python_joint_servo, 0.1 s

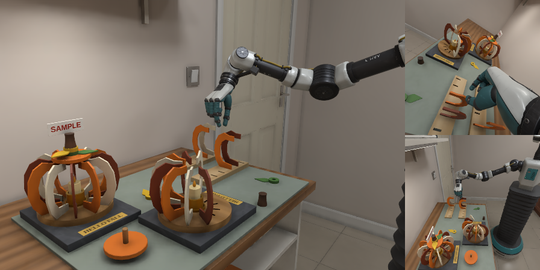R joints 36 55 65 78 -85 -39, 489 -546 186, -1 17 -98, 91 42 6, 6, tips 15 32 125, 15 62 125, 7 43 74, -10 40 66, -21 39 59. Torso joints 449. Base. Camera 929 436 422, -34 -91 -25, -94 35 1
arm.servo_j([0.626, 0.956, 1.134, 1.370, -1.482, -0.679])
arm.gripper.move(0.006)
arm.move_thumb(0.015, 0.032, 0.125)
arm.move_index(0.015, 0.062, 0.125)
arm.move_middle(0.007, 0.043, 0.074)
arm.move_ring(-0.010, 0.040, 0.066)
arm.move_little(-0.021, 0.039, 0.059)
torso.move(0.449)
base.move(0.000, 0.000, 0.000)

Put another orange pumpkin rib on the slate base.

arm.servo_j([0.632, 0.956, 1.121, 1.370, -1.492, -0.687])
arm.move_thumb(0.015, 0.032, 0.124)
arm.move_index(0.015, 0.063, 0.125)
arm.move_middle(0.006, 0.044, 0.073)
arm.move_ring(-0.010, 0.041, 0.066)
